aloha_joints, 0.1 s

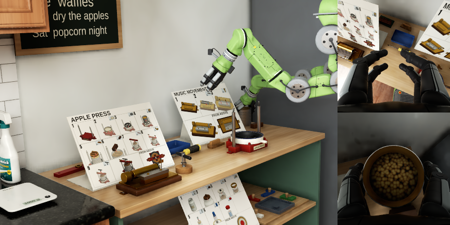R joints 18 20 41 29 7 -59 120, 724 -439 79, 56 -31 -77, -48 -88 0, 126, tips 19 -74 146, 18 74 146, -18 74 146, -18 -75 146. L joints 12 -17 83 74 48 -127 130, 574 284 336, 61 7 -79, 9 -100 -2, 27, tips 18 22 146, 18 -21 146, -18 -21 146, -18 21 147. Torso joints 815. Base. Camera -309 2028 592, 52 -83 -19, -85 -52 -4
[0.203, -0.301, 1.450, 1.289, 0.842, -2.212, 2.270, 0.21, 0.018, 0.022, 0.146, 0.018, -0.021, 0.146, -0.018, -0.021, 0.146, -0.018, 0.021, 0.147, 0.315, 0.346, 0.712, 0.505, 0.114, -1.024, 2.092, 1.00, 0.019, -0.074, 0.146, 0.018, 0.074, 0.146, -0.018, 0.074, 0.146, -0.018, -0.075, 0.146, 0.815, 0.000, 0.000, 0.000]

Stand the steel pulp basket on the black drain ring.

[0.202, -0.300, 1.450, 1.289, 0.841, -2.212, 2.270, 0.21, 0.018, 0.022, 0.146, 0.018, -0.021, 0.147, -0.018, -0.022, 0.147, -0.018, 0.022, 0.147, 0.315, 0.359, 0.679, 0.494, 0.098, -0.988, 2.087, 1.00, 0.019, -0.074, 0.146, 0.018, 0.074, 0.146, -0.018, 0.074, 0.146, -0.018, -0.075, 0.146, 0.815, 0.000, 0.000, 0.000]
